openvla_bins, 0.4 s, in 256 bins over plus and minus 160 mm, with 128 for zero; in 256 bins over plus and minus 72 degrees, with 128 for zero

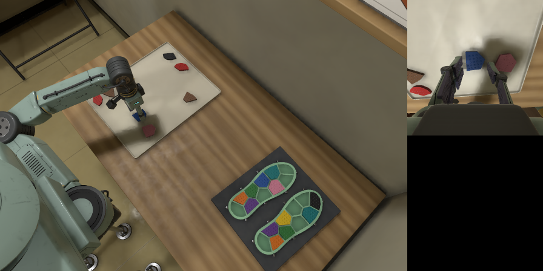R -251 -91 1041, 0 41 91, 59 74 -33, 52. Base. Camera 962, 0 -40 -91

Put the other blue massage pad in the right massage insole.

128 130 132 128 128 129 111 128 128 128
